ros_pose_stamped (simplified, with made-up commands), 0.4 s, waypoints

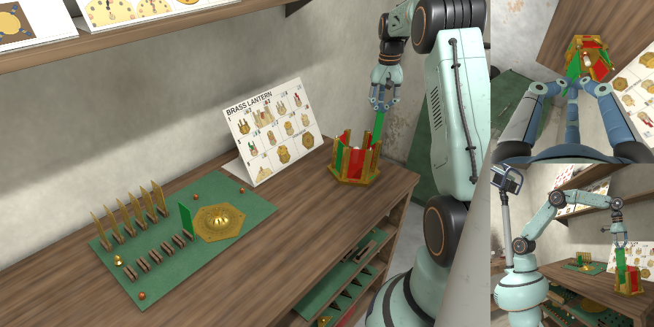R 385 -461 1088, -2 -2 -100, 100 4 -2, 0, tips 0 -8 146, 5 4 146, -6 4 146. Base. Camera -53 526 1587, 61 -55 -57, -69 -72 -5
pose: {position: {x: 0.3852, y: -0.4614, z: 1.0877}, orientation: {x: -0.694, y: -0.720, z: 0.014, w: 0.002}}
gripper: {position: 0.0000}
thumb: {thumb_x: 0.0000, thumb_y: -0.0085, thumb_z: 0.1463}
index: {index_x: 0.0050, index_y: 0.0044, index_z: 0.1458}
middle: {middle_x: -0.0056, middle_y: 0.0043, middle_z: 0.1458}
base: {forward: 0.0000, left: 0.0000, turn_left: 0.000}

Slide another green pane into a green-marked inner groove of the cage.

pose: {position: {x: 0.3848, y: -0.4624, z: 1.0820}, orientation: {x: -0.693, y: -0.720, z: 0.016, w: 0.000}}
gripper: {position: 0.0210}
thumb: {thumb_x: 0.0000, thumb_y: 0.0130, thumb_z: 0.1327}
index: {index_x: -0.0180, index_y: -0.0106, index_z: 0.1263}
middle: {middle_x: 0.0190, middle_y: -0.0115, middle_z: 0.1256}
base: {forward: -0.0003, left: 0.0002, turn_left: 0.000}
